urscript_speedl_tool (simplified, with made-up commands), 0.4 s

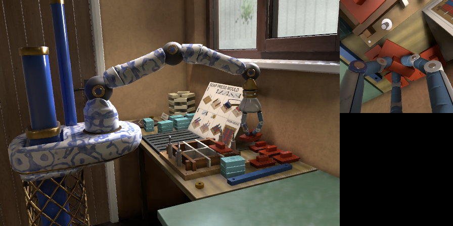R 321 358 1198, 0 100 0, 70 0 72, 19, tips 0 -17 145, 16 9 146, -16 9 145. Base. Camera 468, -1 21 98, 100 4 0

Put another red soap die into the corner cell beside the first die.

speedl(in_tool([0.039, -0.016, -0.084, 0.00, 0.01, -0.68]), a=5)
rq_move(247)
set_thumb([0.000, 0.000, 0.000])
set_index([0.000, 0.000, 0.000])
set_middle([0.000, 0.000, 0.000])
set_base([0.000, 0.000, 0.000])
